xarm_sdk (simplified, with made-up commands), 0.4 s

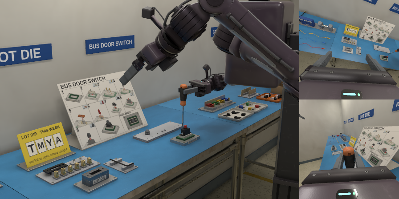R 406 -233 1110, 53 85 -7, 85 -53 0, 32. L 255 461 1328, 73 -23 -64, -16 -97 16, 110. Base. Camera -199 1287 1510, 44 -86 -26, -89 -46 0
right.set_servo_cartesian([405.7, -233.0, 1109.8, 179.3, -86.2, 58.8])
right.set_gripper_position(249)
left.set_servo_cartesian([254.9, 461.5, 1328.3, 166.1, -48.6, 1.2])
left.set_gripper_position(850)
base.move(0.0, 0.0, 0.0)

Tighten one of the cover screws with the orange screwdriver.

right.set_servo_cartesian([402.2, -261.7, 1088.5, 3.1, -88.4, -121.1])
right.set_gripper_position(0)
left.set_servo_cartesian([255.5, 461.4, 1328.2, 166.1, -48.7, 1.2])
base.move(-0.1, -0.1, 0.0)
